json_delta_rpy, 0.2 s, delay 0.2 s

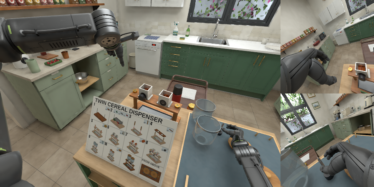R 749 -198 84, 68 61 -40, 67 -74 0, 27, tips 13 20 104, 20 59 106, 5 59 106, -9 33 56, -18 32 50. L 574 330 452, 32 -1 -95, -74 -63 -24, 50, tips 13 -7 104, 20 -71 105, 5 -70 105, -8 -34 55, -18 -33 50. Base. Head 25 36. Camera 134 38 655, 73 34 -59, 42 -91 0

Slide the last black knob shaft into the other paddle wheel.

{}
